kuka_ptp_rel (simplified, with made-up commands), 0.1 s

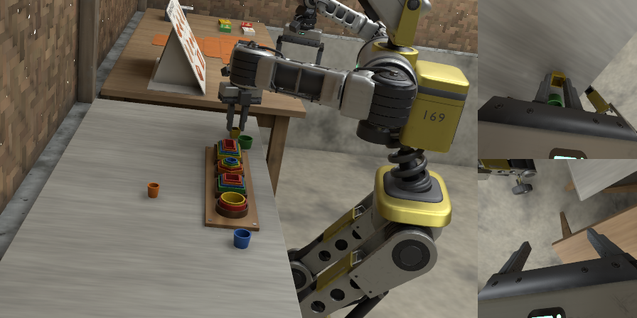R joints 120 96 -98 127 -79 110 -57, 279 -390 171, 0 0 -100, 100 -1 0, 110. L joints 88 -13 -98 68 -89 83 22, 397 -144 34, 0 0 -100, -86 -51 0, 25. Torso joints 334. Base. Camera 158 1306 581, 13 -91 -40, -97 -21 14

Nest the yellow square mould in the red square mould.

L: PTP_REL {A1 0.50, A2 0.08, A3 0.41, A4 0.18, A5 0.32, A6 0.45, A7 0.06}
L: GRIP(21.4)
